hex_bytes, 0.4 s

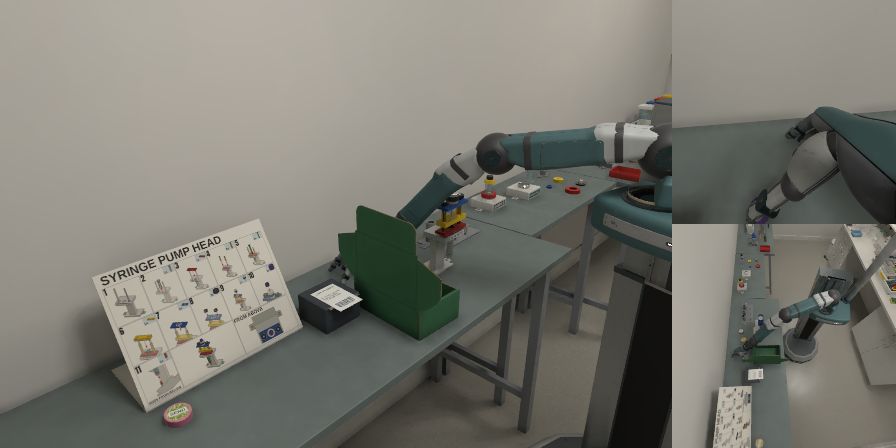R -30 744 1356, -60 76 -25, -31 6 95, 71, tips 17 -14 122, 15 101 125, 6 43 74. Base. Camera 763, -2 39 92, 100 4 0

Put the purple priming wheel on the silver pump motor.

7A99337757B480C84B4987E7810800800800800800800800800800800
